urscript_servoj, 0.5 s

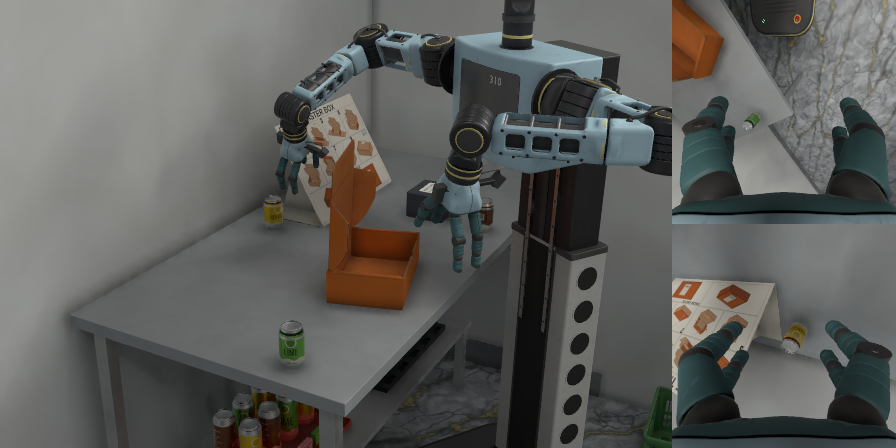R joints 77 91 -99 113 67 -92 -6, 313 -508 186, -24 -38 -90, 80 45 -40, 86, tips 19 -51 131, 19 51 131, -19 51 131, -19 -50 131. L joints 113 81 -110 125 -74 80 132, 382 256 311, 0 -26 -97, 1 97 -26, 112, tips 19 66 131, 19 -66 131, -19 -66 131, -19 66 131. Torso joints 793. Base. Camera 1188 1406 922, -42 -82 -38, -89 46 0
servoj([1.3414, 1.5931, -1.7207, 1.9747, 1.1646, -1.6072, -0.1086]) # right
rq_move(59) # right
set_thumb([0.019, -0.051, 0.131]) # right
set_index([0.019, 0.051, 0.131]) # right
set_middle([-0.019, 0.051, 0.131]) # right
set_ring([-0.019, -0.050, 0.131]) # right
servoj([1.9725, 1.4095, -1.9149, 2.1769, -1.2956, 1.3993, 2.2995]) # left
rq_move(0) # left
set_thumb([0.019, 0.066, 0.131]) # left
set_index([0.019, -0.066, 0.131]) # left
set_middle([-0.019, -0.066, 0.131]) # left
set_ring([-0.019, 0.066, 0.131]) # left
set_torso([0.793])
set_base([0.000, 0.000, 0.0000])

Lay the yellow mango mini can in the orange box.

servoj([1.3417, 1.5989, -1.7204, 1.9824, 1.1628, -1.6071, -0.1068]) # right
rq_move(60) # right
set_ring([-0.019, -0.051, 0.131]) # right
servoj([1.9742, 1.4153, -1.9141, 2.1826, -1.2969, 1.4011, 2.3000]) # left
set_base([0.023, -0.009, 0.1383])
